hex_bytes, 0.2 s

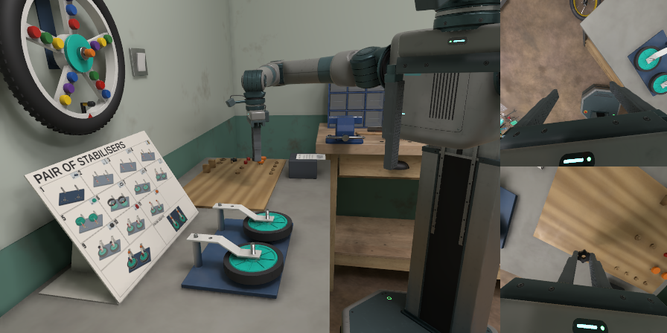R 10 313 1132, 0 100 1, -12 -1 99, 28. L 243 137 402, 0 100 0, -72 0 70, 128. Base. Camera 442, -1 29 96, 100 4 0

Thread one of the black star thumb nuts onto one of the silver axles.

86654F7F17FA7F1875FFF800800800800800800000800800800
